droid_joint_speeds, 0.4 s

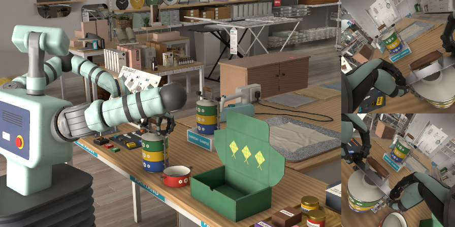R joints 101 78 -91 126 -136 66 -109, 498 -178 186, 0 20 -98, 100 -5 -1, 31, tips 13 17 104, 18 61 105, 3 61 105. L joints 114 39 -96 103 84 -72 126, 524 -36 186, 0 -21 -98, -100 -3 0, 31, tips 13 -18 105, 18 -61 105, 3 -61 106. Torso joints 221. Base. Camera -775 -1477 812, 68 67 -29, 69 -72 -4

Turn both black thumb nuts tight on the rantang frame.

[-0.07, 0.09, 0.00, -0.35, 1.34, -0.77, -1.82, 0.74, 0.002, 0.013, 0.000, 0.000, -0.014, 0.000, 0.000, -0.013, 0.000, 0.36, -0.42, -0.30, -0.28, 0.69, -0.61, 1.24, 0.78, 0.000, -0.015, 0.000, 0.000, 0.015, 0.000, 0.000, 0.017, 0.000, -0.002, 0.000, 0.000, 0.000]
